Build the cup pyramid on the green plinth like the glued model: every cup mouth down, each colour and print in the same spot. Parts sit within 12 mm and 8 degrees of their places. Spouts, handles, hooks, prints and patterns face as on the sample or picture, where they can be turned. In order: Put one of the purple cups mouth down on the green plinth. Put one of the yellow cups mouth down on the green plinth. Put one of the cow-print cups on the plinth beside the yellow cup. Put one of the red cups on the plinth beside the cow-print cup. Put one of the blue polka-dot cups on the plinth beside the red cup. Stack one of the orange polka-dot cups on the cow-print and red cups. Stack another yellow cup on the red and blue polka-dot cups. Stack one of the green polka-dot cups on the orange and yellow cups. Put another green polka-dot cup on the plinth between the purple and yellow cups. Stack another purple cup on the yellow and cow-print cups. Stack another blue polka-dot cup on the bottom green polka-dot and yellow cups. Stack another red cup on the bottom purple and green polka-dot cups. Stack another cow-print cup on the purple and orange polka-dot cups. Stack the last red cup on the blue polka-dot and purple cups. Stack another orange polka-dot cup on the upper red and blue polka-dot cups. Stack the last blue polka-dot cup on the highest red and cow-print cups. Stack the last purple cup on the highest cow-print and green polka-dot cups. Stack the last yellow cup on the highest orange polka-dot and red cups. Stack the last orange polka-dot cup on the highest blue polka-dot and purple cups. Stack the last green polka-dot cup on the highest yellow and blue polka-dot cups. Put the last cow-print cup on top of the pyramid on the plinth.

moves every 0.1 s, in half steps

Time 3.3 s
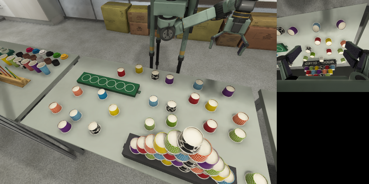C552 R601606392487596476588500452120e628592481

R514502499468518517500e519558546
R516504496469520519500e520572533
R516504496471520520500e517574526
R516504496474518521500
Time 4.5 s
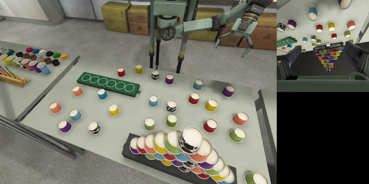C552 R607608391458579456572500431117e633617489

R516532487513530488460
R520538486512532487460e498484458
R524544484511534485460e496468469
R527548483512536482468e493452477
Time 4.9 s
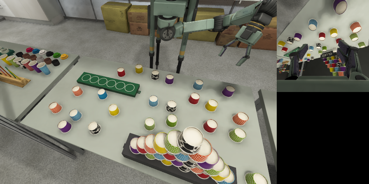C552 R611617388457586473553501415084e633614481

R528552484510534481500e492446480
R530556484507534480500e491452482
R531558481507534480500e492470469
R529558482507534480500e492480464
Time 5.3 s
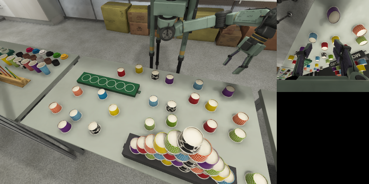C552 R617628384464593489531501405066e631605476

R529560482504536479500e492482469
R529560482502536478500e494492470
R529558482502536478500e496506469
R527558483502536478500e497510471
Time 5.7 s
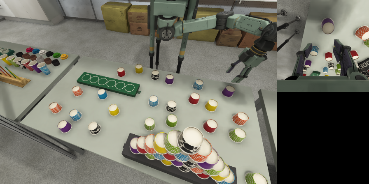C552 R623639381475597498509500400066e630604469

R526556483500536478500e497508477
R525554486498534479500
R521548487496534480500
R517542489496534480500
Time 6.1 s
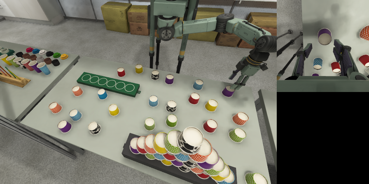C552 R628651378491600502481500402066e630606465

R513536490495532483500
R509530494496526484500
R506520498496516491500
R500510500
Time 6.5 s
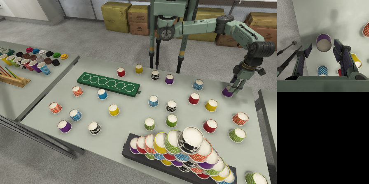C552 R630656377500600500466500406066e630609466

hold
hold
hold
R501508497e499496498
R504518494
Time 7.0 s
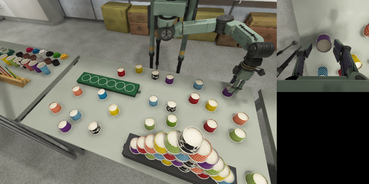C552 R630658376500600500466500406066e630609466

R505528496
R504532499
R502528499
R500520500
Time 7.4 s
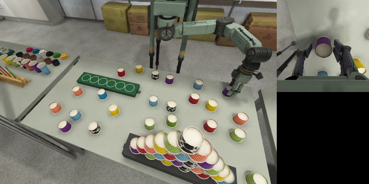C552 R630663376500600500466500406066e631612466

R500514500
R500508500
hold
hold
R500500500500500500485
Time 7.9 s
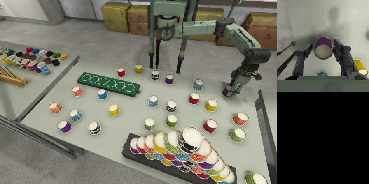C552 R630665376500600500466500406066e631613466

hold
hold
hold
hold
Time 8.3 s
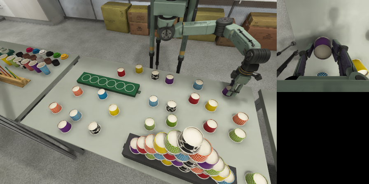C552 R630665376500600500466500406056e631613466

hold
R500500500
R500492500
R496482501
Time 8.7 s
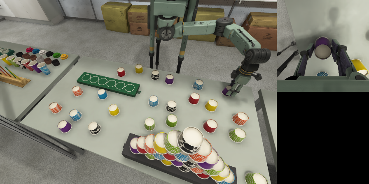C552 R630665376500600500466500406052e631613466

R482472503e497480499
R463470504e497476503
R441466509
R427464512
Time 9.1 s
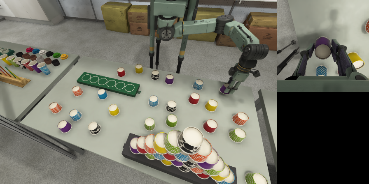C552 R623658377500600500466500406051e630609466

R413464515e496476501
R403466515e494474496
R397470517e493478488
R391472518e491480484
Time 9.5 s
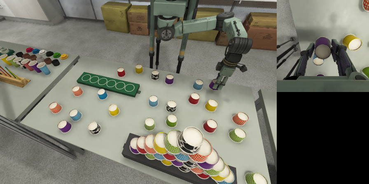C552 R604651380500600500466500406051e629604466

R387478519e490478480
R388486521e488480475
R386492522e487484468
R386494522e486484465
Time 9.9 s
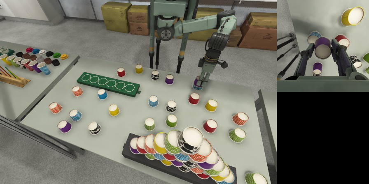C552 R581648384501600500466500406051e627600461

R384496523e480480456
R384500523e476480451
R384502523e471480445
R383504525e465480441
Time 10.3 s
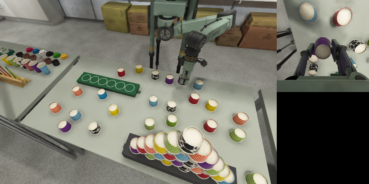C552 R557648389501600500466500406051e622595451

R385504525e460478436
R387506524e452478433
R386506522e449498421
R384506523e444514413
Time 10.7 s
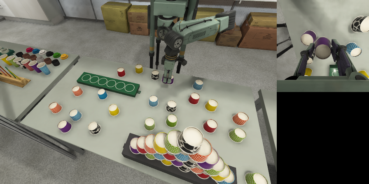C552 R533649394501600500466500406051e612591436

R386504522e435506418
R384504523e423498421
R384504523e418514419
R386506522e411514424
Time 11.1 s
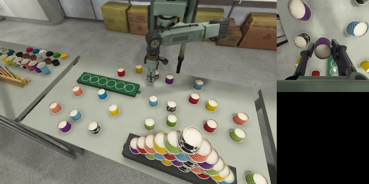C552 R510649398501600500466500406051e597593419

R384506523e402502432
R385504525e396486445
R384504523e392492451
R386504522e392520451
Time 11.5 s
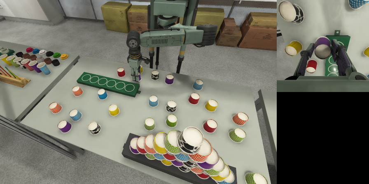C552 R485651403501600500466500406051e575592406

R386504522e388526457
R384504523e387512470
R386504522e387498483
R386502522e387498491
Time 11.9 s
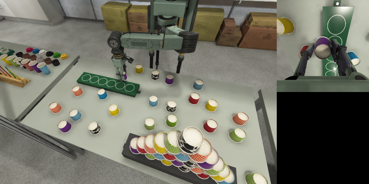C552 R465651407501600500466500406051e551595400

R383502521e385500499
R388504521e388502506
R388502521e391502513
R386504522e390506520
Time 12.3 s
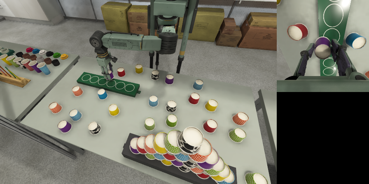C552 R438652413501600500466501406051e527595400

R385504520e388512527
R387504519e393512534
R389502519e396512542
R395502518e405512547
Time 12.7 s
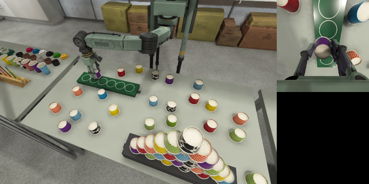C552 R415653417501600500466501406051e504597408

R403506515e411514551
R413506513
R428506509
R447506506
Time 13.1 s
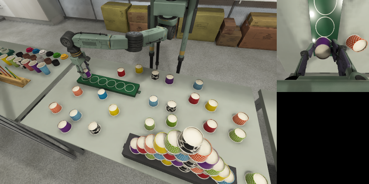C552 R396654421501600500466501406051e486601418

R470508501
R491508499
R501506497
R501502497
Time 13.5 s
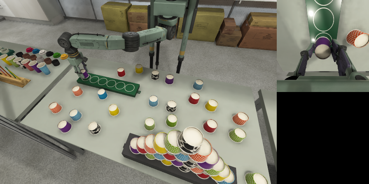C552 R393656421500600500466500406051e483602421

hold
hold
hold
R500508500
R500516500
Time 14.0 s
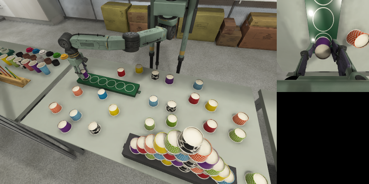C552 R393657421500600500466500406051e483603421

R500518500
R500512500500500500510
R500506500
hold
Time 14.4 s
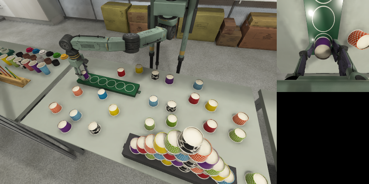C552 R393659421500600500466500406060e483604420

hold
R500496500
R500476500
R504456499e500474506
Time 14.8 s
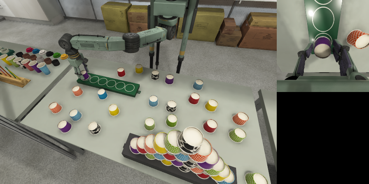C552 R393656421500600500466500406061e483604420

R516450485e512470497
R530458467e528474484
R547472445e545484467
R560480429e558490457
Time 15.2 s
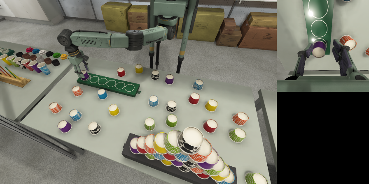C552 R400648413500600500466500406061e488598418

R571492418e568492454
R576500411e570496455
R577504413e572500458
R578506410e571502463
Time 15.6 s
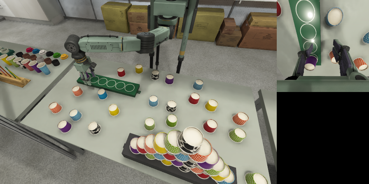C552 R415648395500600500466500406061e503597408

R576510411e567502469
R576512411
R575514412
R575514414
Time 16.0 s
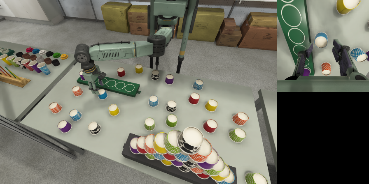C552 R429650379500600500466500406061e516599402

R576516411e553508483
R576516411e551506486
R572516417e543506489
R566516424
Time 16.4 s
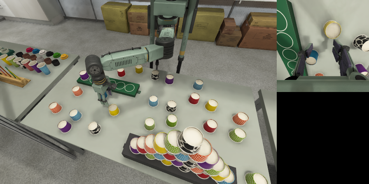C552 R446654360500600500466500406061e527601399

R554516435
R537514453
R518508475
R505506491
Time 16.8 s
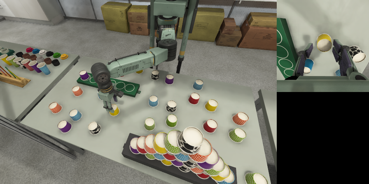C552 R453656351500600500466500406061e530603398

hold
hold
hold
R502510495
R503520490
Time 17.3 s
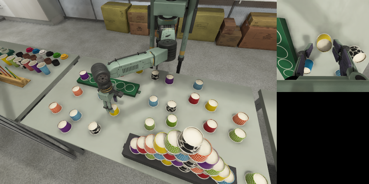C552 R453657351500600500466500406061e530604397

R503528490
R500530496
R499528498
R500522500
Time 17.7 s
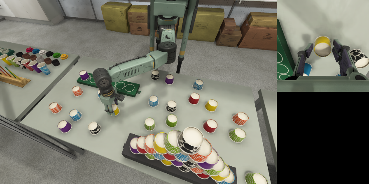C552 R453662350500600500466500406061e530607397

R500514500
R500508500
Re501492502
hold
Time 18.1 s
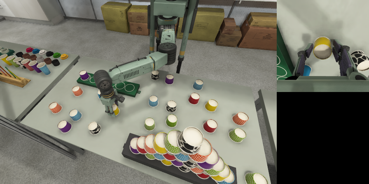C552 R453665350500600500466500406061e530608397

R500498500500500500489
hold
hold
hold
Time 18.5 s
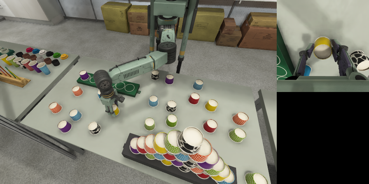C552 R453665350500600500466500406056e530607397

hold
hold
R500496500
R500488500
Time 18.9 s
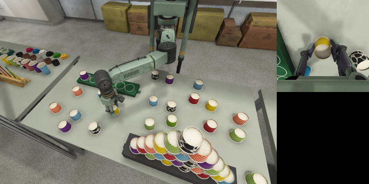C552 R453665350500600500466500406052e530607397

R496476510
R490466530
R481458551
R474452569
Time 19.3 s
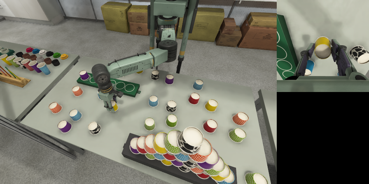C552 R451658355500600500466500406051e531604397

R467454584
R461458595e493468509
R458468601e487470510
R452478607e480476510
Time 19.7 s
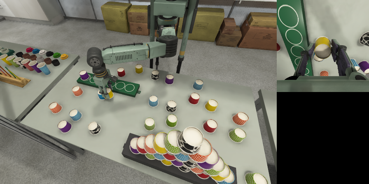C552 R444650374500600499466499406051e530598399

R450490606e471486509
R448502607e465492510
R453512598e461496509
R454520594e461502509
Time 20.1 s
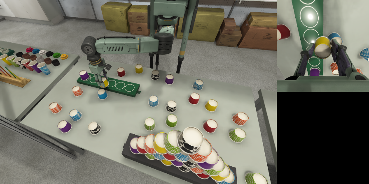C552 R434650395500600499466499406051e523595401

R460524578e462506509
R467526563
R479522539
R488516520
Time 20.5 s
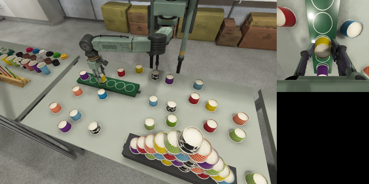C552 R427655409500600500466500406051e517597402

R497508503
hold
hold
hold
R499510498
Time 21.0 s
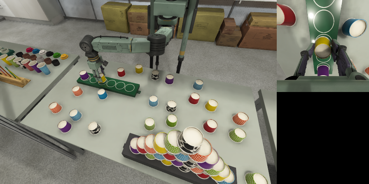C552 R426656409500600500466500406051e516597402

R501518497
R501520497
R500512500500500500511
R500508500
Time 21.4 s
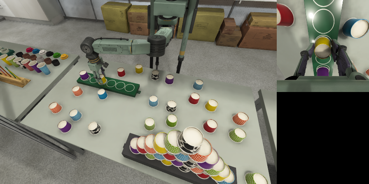C552 R426658409500600500466500406051e516599402

hold
hold
R501494502
R501474502
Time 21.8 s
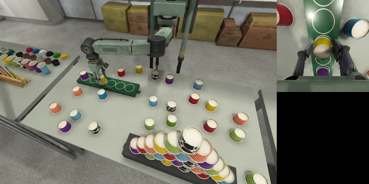C552 R426659409500600500466500406062e516599402

R504456499500502500500e505472507
R517450489500514500500
R537458479500526500500
R558472468500534500500
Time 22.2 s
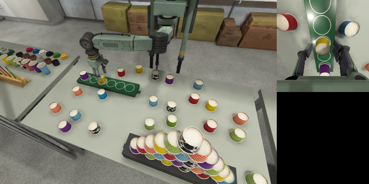C552 R429651408500600500460500409062e520595402

R572482460500538500500
R585488455500540500500e585502486
R594494449500542500500e592502489
R600498447499542498500e596508492
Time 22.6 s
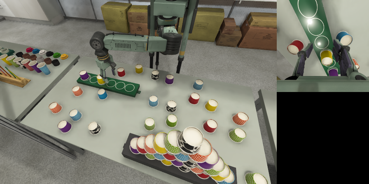C552 R447647398499600500434499425062e537595399

R601502447501540497500e595516494
R603506446501540497500e592518500
R603508446500540500500e595520505
R601508447500542500500e590522509
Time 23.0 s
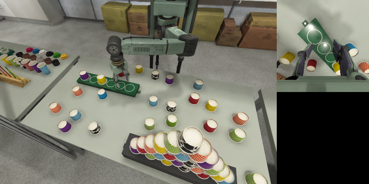C552 R468648387499600500415499448062e557599399

R601510447499542498500e585522513
R601512447499540498500e580522517
R601512447499540498500e577524521
R601510447499540498500e572524523
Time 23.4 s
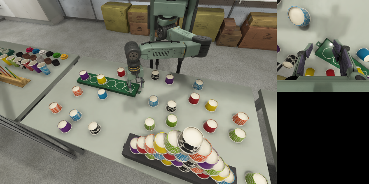C552 R487650377499600500404499471062e575604402

R600510449499540498500e566520525
R602512448500542500500e565520528
R604512448500542500500e561518529
R602512448499542498500
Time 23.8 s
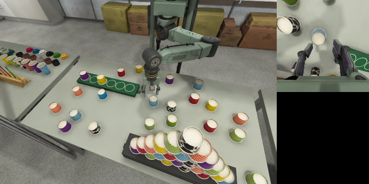C552 R508652367499600500400499500062e588609408

R598512450499542498500
R588512456499540498500
R582512458499540498500e532512522
R566510467499538498500e525504518
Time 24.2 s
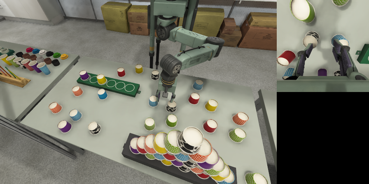C552 R529655356500600500405500532062e597613413

R552508475500534500500e519504514
R530508488500520500500
R512508497500508500500
hold
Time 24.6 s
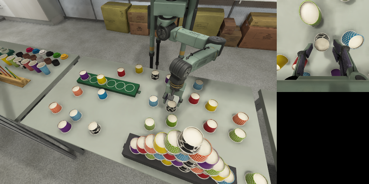C552 R537657353499600500411499547062e599614415

hold
hold
R496496491499498498500
R491494484
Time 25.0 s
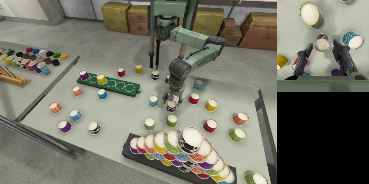C552 R536656352500600500411500546062e599614415

R493498488
R499504496
hold
hold
hold
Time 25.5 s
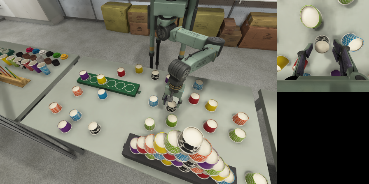C552 R536657351500600500411500546062e598614414

R502510499
R504520499500498500500
R504528499
R502530499
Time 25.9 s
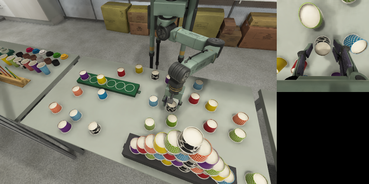C552 R536661351500600500411500545062e598616414

R500528500
R500522500
R500514500
R501508502
